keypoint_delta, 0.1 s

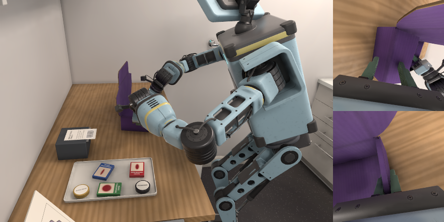R -106 590 1208, -53 85 3, 6 0 100, 10. L -102 529 974, -10 73 68, 7 -68 73, 50. Base. Camera 1409, 2 45 89, 100 -4 0

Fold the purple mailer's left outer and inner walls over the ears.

R501518501494497507494497498 L507494526480527476480507472 B500500500
